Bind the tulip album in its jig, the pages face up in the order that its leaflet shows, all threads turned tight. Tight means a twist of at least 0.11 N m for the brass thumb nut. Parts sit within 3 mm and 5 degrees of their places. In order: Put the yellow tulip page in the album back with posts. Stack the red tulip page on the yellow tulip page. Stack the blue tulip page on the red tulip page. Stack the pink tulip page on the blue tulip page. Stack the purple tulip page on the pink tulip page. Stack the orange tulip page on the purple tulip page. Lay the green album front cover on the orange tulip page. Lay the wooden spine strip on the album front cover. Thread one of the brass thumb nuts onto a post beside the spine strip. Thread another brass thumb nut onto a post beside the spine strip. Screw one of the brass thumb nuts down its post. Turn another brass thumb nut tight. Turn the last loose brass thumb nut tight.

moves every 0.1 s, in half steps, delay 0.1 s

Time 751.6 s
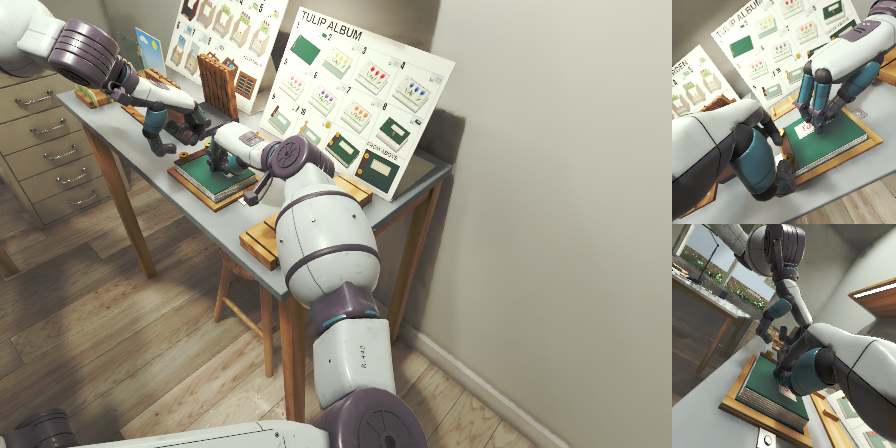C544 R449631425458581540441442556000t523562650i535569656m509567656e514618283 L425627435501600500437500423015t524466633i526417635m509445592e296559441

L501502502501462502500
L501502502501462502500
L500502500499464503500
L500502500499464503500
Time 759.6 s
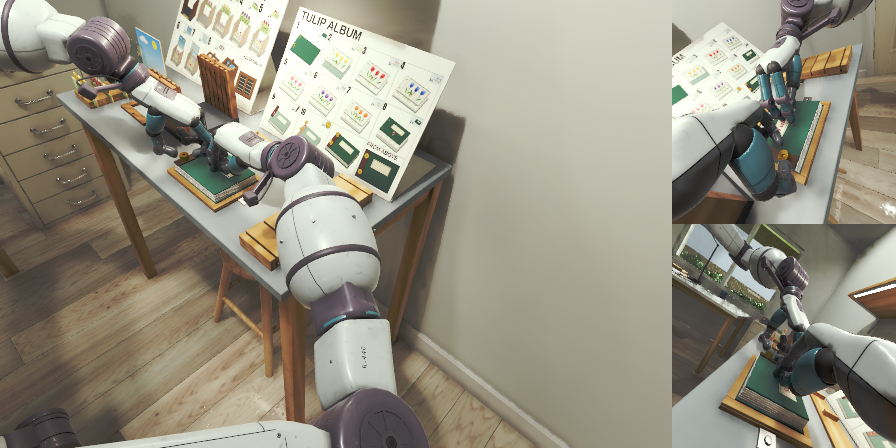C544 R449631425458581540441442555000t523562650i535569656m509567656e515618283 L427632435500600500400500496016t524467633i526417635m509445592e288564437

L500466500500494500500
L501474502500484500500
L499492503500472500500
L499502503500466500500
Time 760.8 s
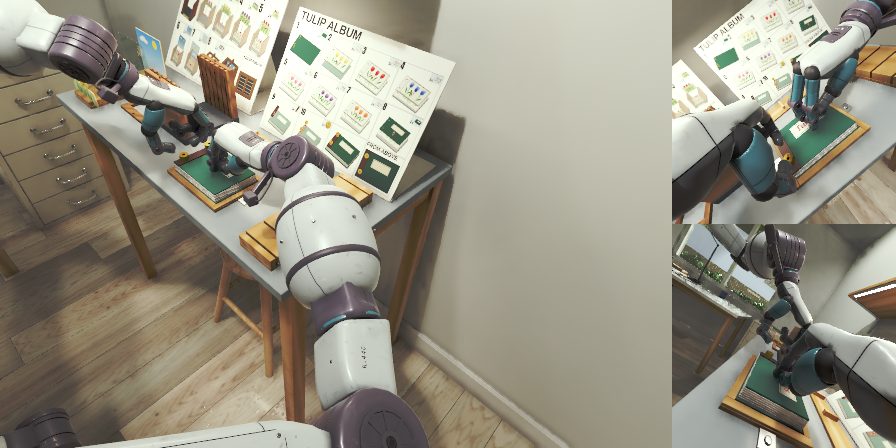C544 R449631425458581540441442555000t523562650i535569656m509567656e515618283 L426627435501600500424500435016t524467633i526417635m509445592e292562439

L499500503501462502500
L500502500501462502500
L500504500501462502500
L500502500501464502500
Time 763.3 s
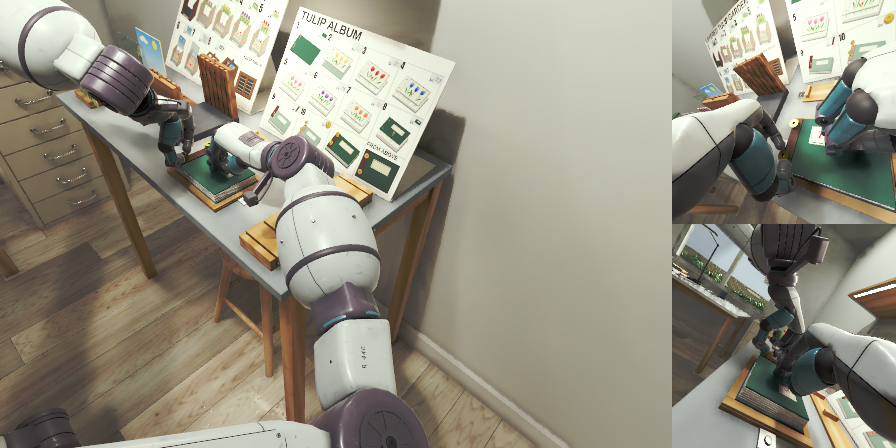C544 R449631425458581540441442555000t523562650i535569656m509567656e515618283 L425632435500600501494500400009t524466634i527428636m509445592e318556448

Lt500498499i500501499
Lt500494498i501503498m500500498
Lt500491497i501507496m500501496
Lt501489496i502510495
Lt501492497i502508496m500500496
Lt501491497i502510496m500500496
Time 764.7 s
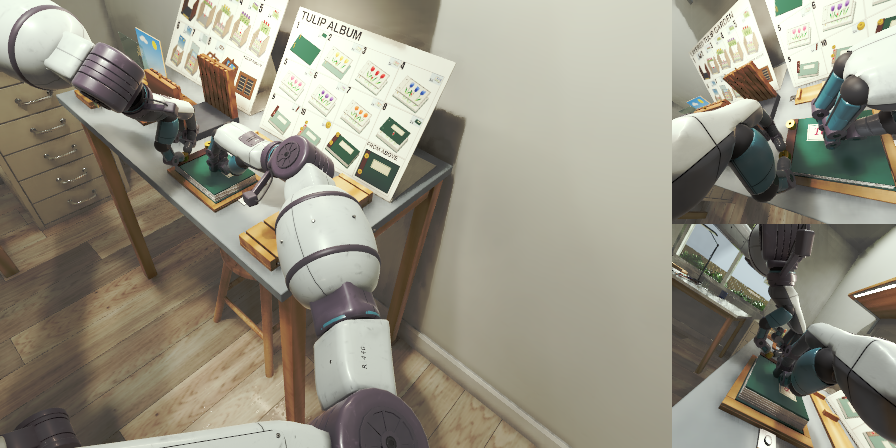C544 R449631425458581540441442555000t523562650i535569656m509567656e515618283 L425631435499600501472501404005t526463633i527429636m509445581e308559446

L502504504499540498500
L503504503500540500500t499489495i502512493e454506485
L503504503500540500500
L503504503499540498500m500499499
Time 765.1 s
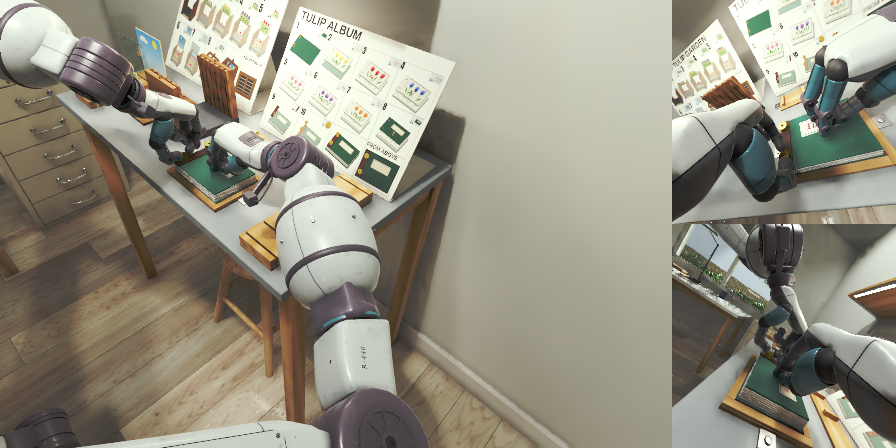C544 R449631425458581540441442555000t523562650i535568656m509567656e515618283 L426631435499600501445500416006t527463633i527430636m509445580e299560442

L502504504499540498500
L502504504499540498500
L503504503499540498500
L502502504499538498500
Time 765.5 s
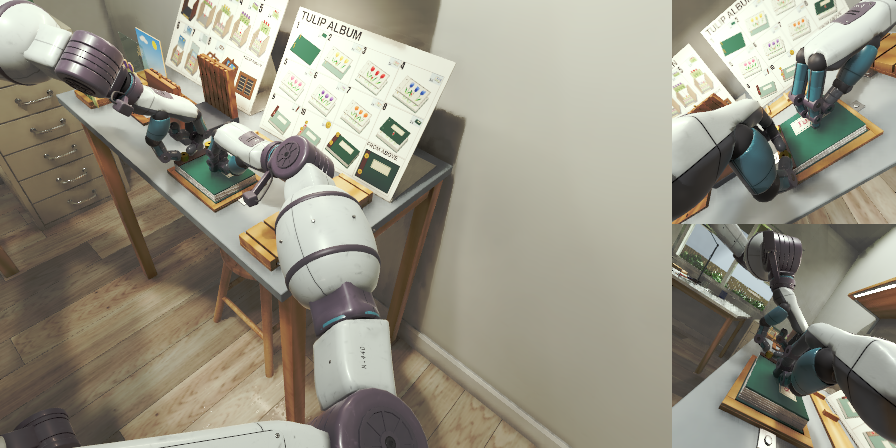C544 R449631425458581540441442555000t523562650i535569656m509567656e515618283 L426632435500600501423500436006t528463633i527430636m509444579e292563439

L502502504500538500500
L503504503500540500500t497488495m500500499
L503504501499540498500
L502504504499540498500
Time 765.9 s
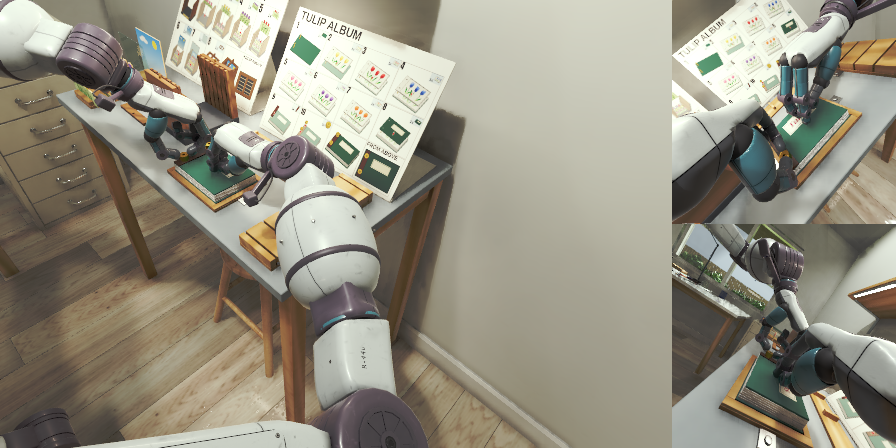C544 R449631425458581540441442555000t523562650i535569656m509567656e515618283 L427631435500600501408500460006t528463633i527430636m509444579e288564437

L502504504498540501500
L503504501498540501500
L503504501499536498500
L503504501499524498500
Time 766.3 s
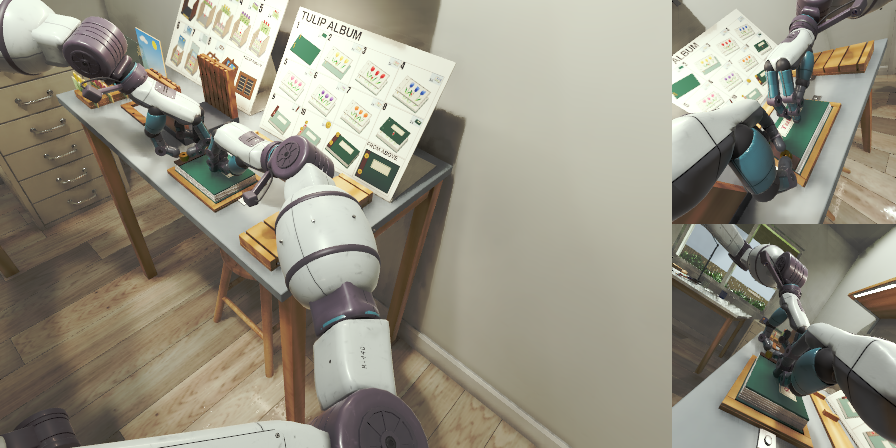C544 R449631425458581540441442555000t523562650i535569656m509567656e515618283 L427631435500600501401500489006t527463633i527430635m509444578e288564437

hold
hold
hold
Lt498494498i501506497
Lt501500500i500501500
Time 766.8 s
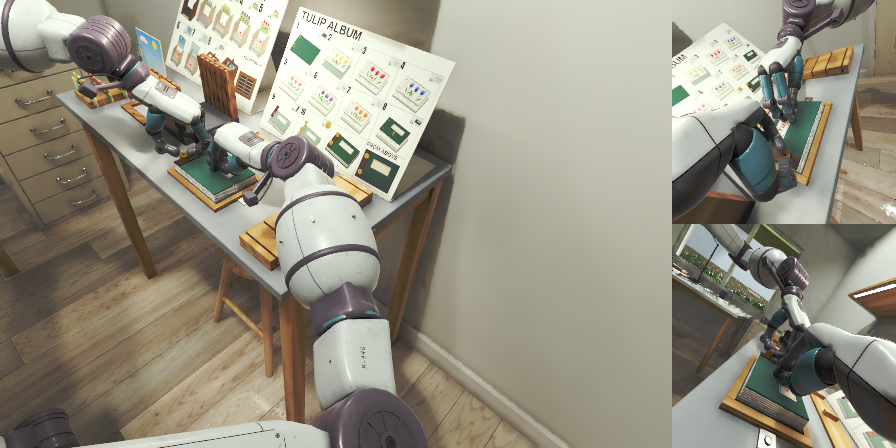C544 R449631425458581540441442555000t523562650i535569656m509567656e515618283 L427631435500600500400501495006t527463633i527430635m509444578e288564437

Lt500501500i500499500
L501506502t500501500
Lt500501500i500498500
Lt500502500i500498500
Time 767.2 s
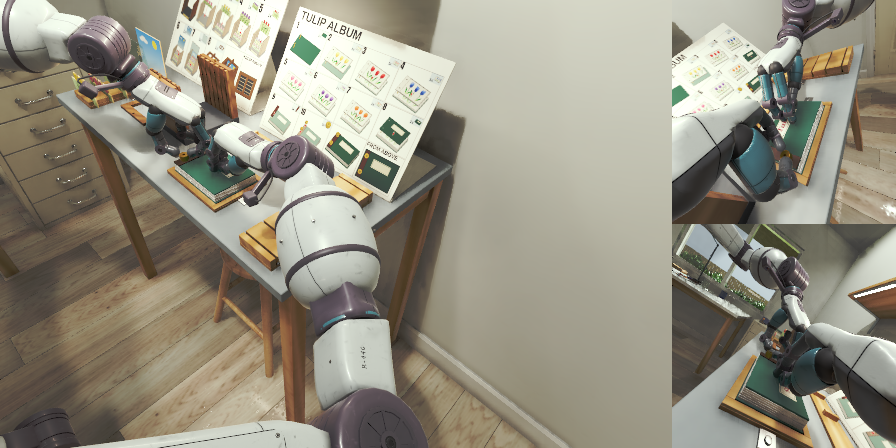C544 R449631425458581540441442555000t523562650i535569656m509567656e515618283 L427631435501600500400501496007t528464633i527429635m509444578e288564437

Lt499506500i499494500m500500501
Lt498509502i498489500m500501506
Lt498505500m500500507
Lt498500500m500500507
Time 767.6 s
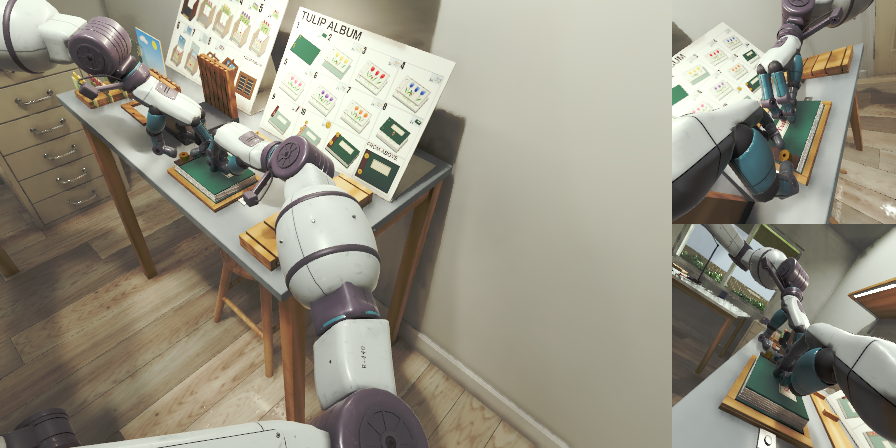C544 R449631425458581540441442555000t523562650i535569656m509567656e515618283 L427632435500600500400500496020t526472634i526419635m509445583e288564437

Lt499496499i500498500m500500507
Lt499496500m500501506
Lt499497500m500501505
hold
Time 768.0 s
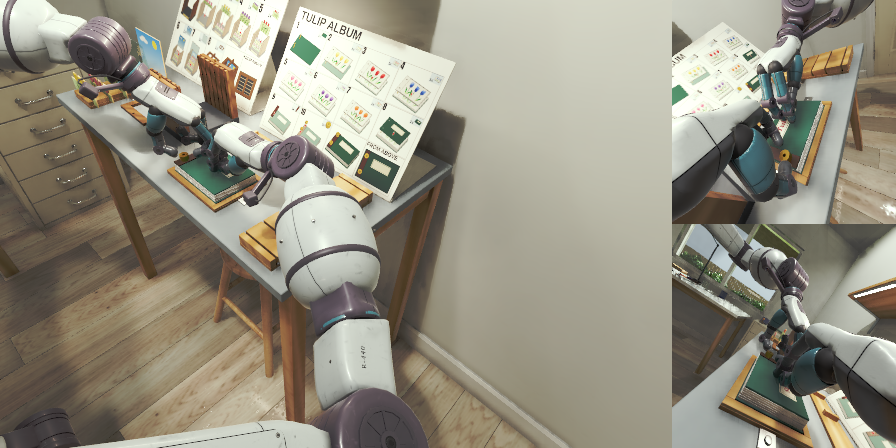C544 R449631425458581540441442555000t523562650i535569656m509567656e515618283 L427632435500600500400500496017t525468634i526417636m509445591e288564437

hold
R499494503 L501480502t500503500i499496500m500500501
R500472500 L499456503t500507500i499492500
R506450493t499495501i498494498m500496498 L497434503t499510502i498490502
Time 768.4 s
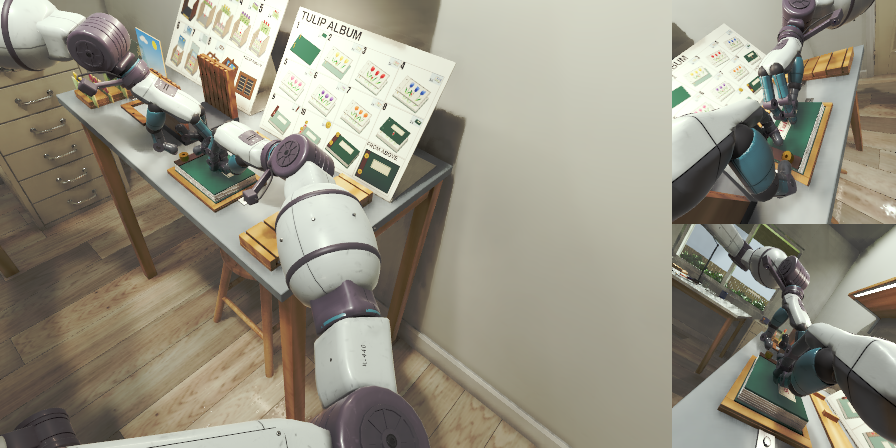C544 R449629425458582539440442556000t522561651i535568655m509566655e515616283 L427627436500600500400500496020t524470634i525413636m509446593e287564437

R516438482t499495501m500497498e521464489 L493420505t497511508i497490508
R534432468t499488503i499502500m500504500e528462473 L492412508t497511513i498493511e494484496
R547432456t499474504i500514501m501519501e527466460 L491416508t498510515i498494513
R551438452t499467503i500522500m501524500e524470455 L491426510t500505510
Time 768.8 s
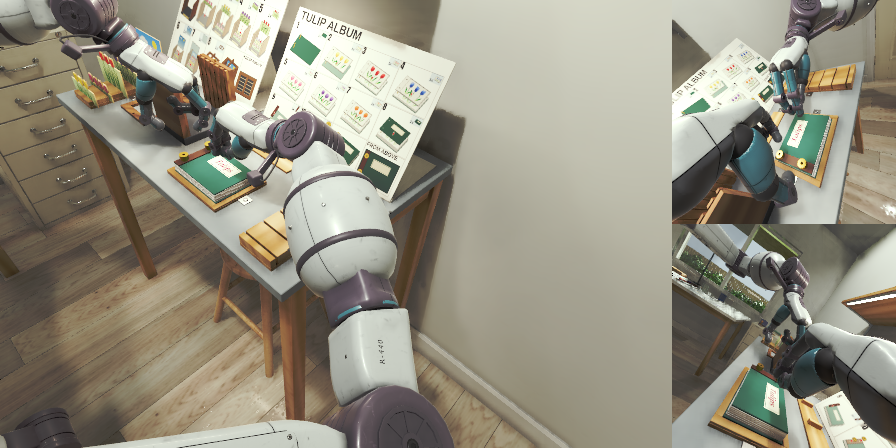C544 R455615419458582540440443556000t522551653i535571656m509571655e521609278 L425610437501600500400501496041t521484647i522401648m509446593e285561436

R546442454t499472501i499518500m500520499e519474457 L494450507i499495506
R537456465i499514499m499512499e513480468 L497480503i500497502
R525470478i499507499e508486479 L499492503i500498501
R513488490 Lt500501500
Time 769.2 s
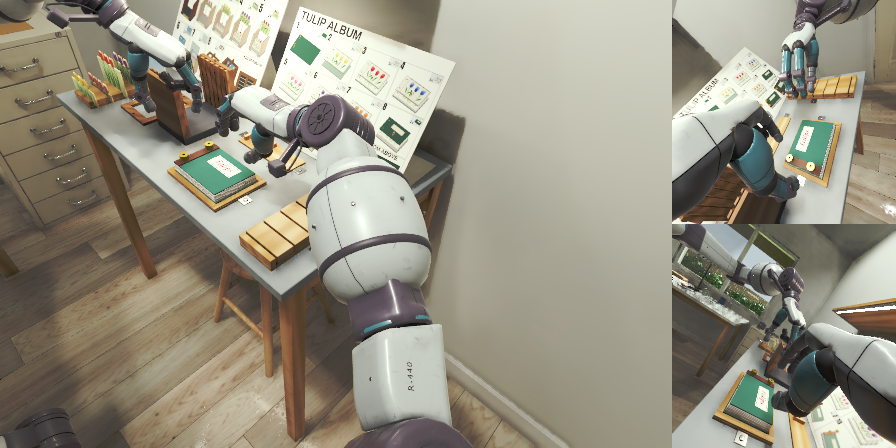C544 R464605411458582540440442556048t521524654i534592655m509593655e524604270 L424603438501600500400501496044t522485652i521397653m509446593e285560435

Lt500502500
hold
hold
hold
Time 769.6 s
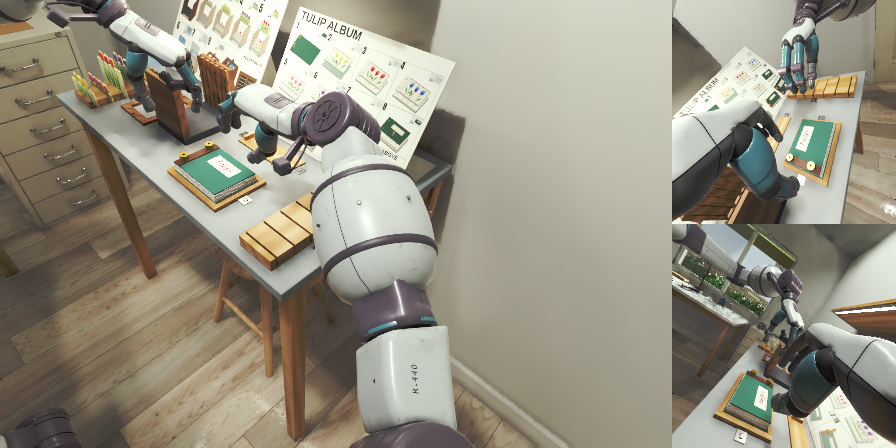C544 R464604410458582540440442556050t521523653i534593655m509593655e524604270 L424603438500600500400500496046t522487652i521397653m509446593e285560435

hold
hold
hold
hold
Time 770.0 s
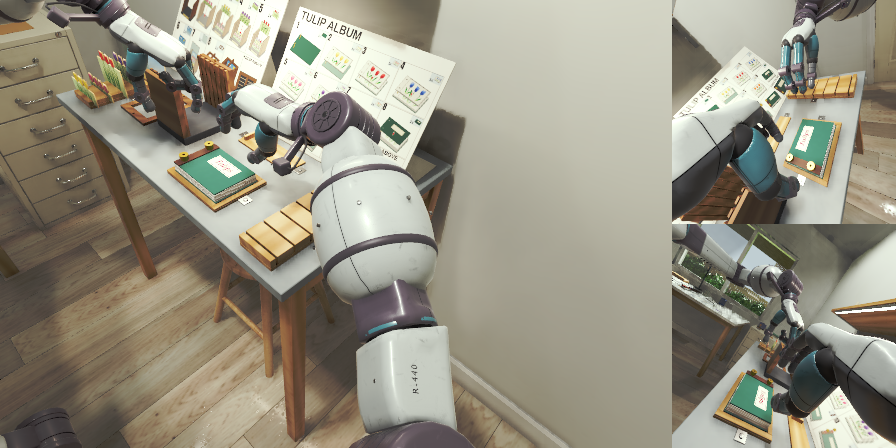C544 R464605410458582539440442556050t521523653i534593655m509593655e524604270 L424603438500600500400500496046t522487652i521397653m509446593e285560435

done
